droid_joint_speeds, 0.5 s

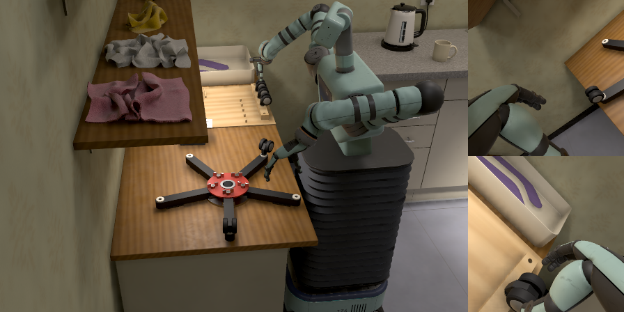R joints 76 129 -109 113 72 -62 131, 248 -669 114, 5 -1 -100, -1 -100 1, 59, tips 13 3 104, 20 75 105, 5 75 105. L joints 63 142 -57 125 -82 51 -172, 360 469 311, 0 0 -100, -98 -18 0, 81, tips 13 10 103, 18 -89 104, 3 -90 105. Torso joints 213. Base. Camera 629 1634 1123, -9 -84 -54, -99 11 0

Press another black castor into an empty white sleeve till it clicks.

[-0.05, -0.13, -0.17, -0.03, -0.29, 0.19, 0.26, 0.27, 0.000, 0.000, 0.000, 0.000, 0.000, 0.000, 0.000, 0.000, 0.000, 0.00, 0.00, 0.00, 0.00, 0.00, 0.00, 0.00, 0.00, 0.000, 0.000, 0.000, 0.000, 0.000, 0.000, 0.000, 0.000, 0.000, 0.000, 0.000, 0.000, 0.000]
